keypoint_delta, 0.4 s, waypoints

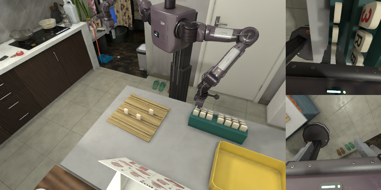R -300 553 1316, 0 100 0, -55 0 84, 110. L 336 889 764, 0 100 0, -48 0 -88, 11. Base. Camera 943, -5 69 72, 100 6 0

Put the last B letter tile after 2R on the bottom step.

R500500500 L500501500492499486508499515 B500500500
